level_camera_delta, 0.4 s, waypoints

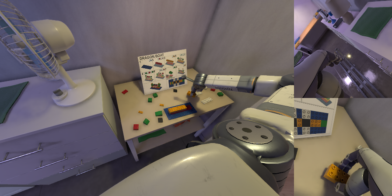R 358 549 542, 0 100 0, 58 0 82, 26, tips 15 25 124, 24 66 125, 6 66 125, -10 42 56, -22 41 51. L -344 79 41, -1 100 -6, 100 2 4, 96, tips 15 12 123, 21 -106 124, 4 -106 125, -13 -107 122, -28 -104 102. Base. Head -29 48. Camera 600, 0 74 67, 100 0 0

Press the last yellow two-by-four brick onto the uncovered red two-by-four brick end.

R479492444499446500485t503525492i498487496m500488496r500500500l501500501 L500500500 E500500
